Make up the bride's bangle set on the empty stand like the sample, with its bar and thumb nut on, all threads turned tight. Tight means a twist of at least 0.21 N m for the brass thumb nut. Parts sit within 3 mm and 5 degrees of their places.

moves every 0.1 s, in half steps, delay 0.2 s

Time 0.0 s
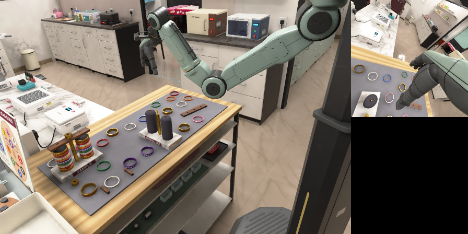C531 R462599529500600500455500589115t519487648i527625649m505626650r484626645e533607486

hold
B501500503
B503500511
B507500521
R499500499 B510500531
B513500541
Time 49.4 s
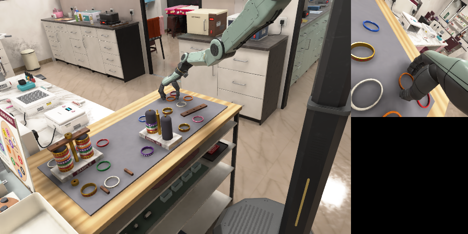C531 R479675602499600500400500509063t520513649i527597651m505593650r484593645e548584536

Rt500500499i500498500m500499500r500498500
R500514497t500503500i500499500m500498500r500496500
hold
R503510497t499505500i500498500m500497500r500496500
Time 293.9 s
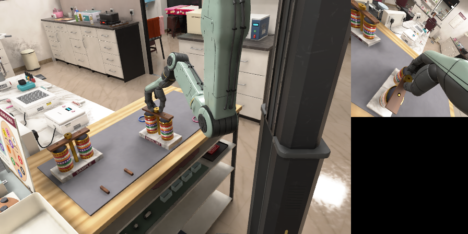C531 R468638499500600499420500560018t518537648i531574649m508573649r487549571e524601407

R499502501500524500500
R499502501500522500500
R500502500500522500500t505529489r500502499
R499502501500522500500
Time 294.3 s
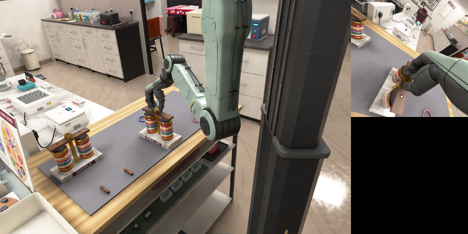C531 R468638499500600500432501573018t518537648i531574649m508573649r487550568e525601404

R499502501500522500500
R500502500500522500500
R499502501500522500500
R499502501501522499500
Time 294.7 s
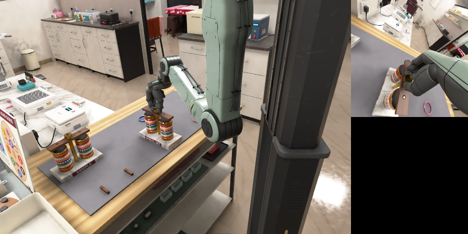C531 R468638499500600499445500583018t519537648i531574649m508573649r487552567e526601402

R499502501501522499500
R499502501500522500500
R500502503500518500500
R500502503500514500500
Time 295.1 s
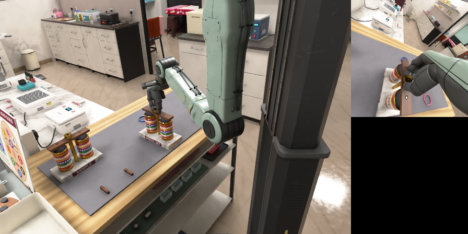C531 R468638499500600500460500591018t518537648i531574649m508573649r487552567e526601401

hold
Rt506530489m500486494
hold
hold
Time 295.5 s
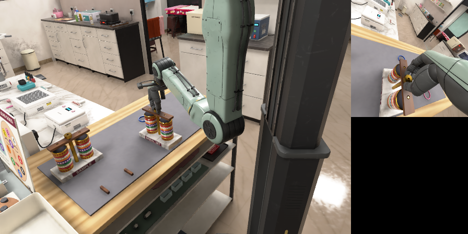C531 R468638499500600500469500595018t519536648i531574649m508573649r487552567e527601401

R499502501499494499500t503516496i498492498m499493498
R496502502499486499500t499500500i499500500m499500500
R496502502500468500500t499500500i500501500
R497502500500450500500t499500500m500501500
